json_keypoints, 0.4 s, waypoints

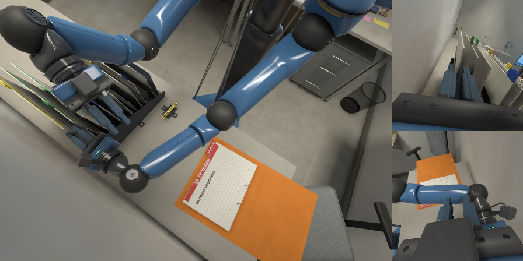R 659 55 386, -4 84 -54, 99 10 7, 22. L 754 -77 255, 16 -99 -5, -97 -17 17, 13. Base. Camera 681 260 760, -34 -19 -92, -69 71 11
{"right": {"points": [664.2, -45.7, 450.4, 638.0, 53.2, 384.3, 680.0, 57.4, 387.5]}, "left": {"points": [734.3, 40.9, 261.3, 737.9, -80.1, 258.1, 770.2, -74.4, 252.3]}, "base": [0.0, 0.0, 0.000]}

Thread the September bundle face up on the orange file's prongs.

{"right": {"points": [664.3, -45.9, 450.5, 638.2, 53.2, 384.5, 680.2, 57.3, 387.7]}, "left": {"points": [739.8, 7.3, 260.1, 743.8, -113.7, 256.7, 776.0, -107.9, 250.9]}, "base": [0.1, -0.5, 0.000]}
